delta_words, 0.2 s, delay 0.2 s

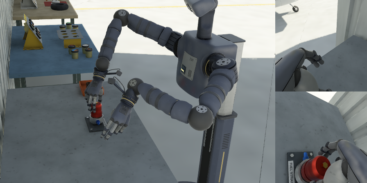R -179 857 1658, 0 100 0, -36 0 -93, 63, tips 15 7 125, 24 86 126, 6 86 125, -10 40 66, -21 39 59. L -100 777 1286, -49 87 3, 7 1 100, 61, tips 15 -9 124, 24 -85 125, 7 -85 125, -10 -41 66, -21 -39 60. Base. Camera 962, 2 42 91, 100 -4 0

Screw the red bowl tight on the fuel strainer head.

R left 1 away 1 ccw 18 open 1t500500500i500500500m500500500r500500500l500500500 L away 1t500500500i500500500m500500500r500500500l500500500
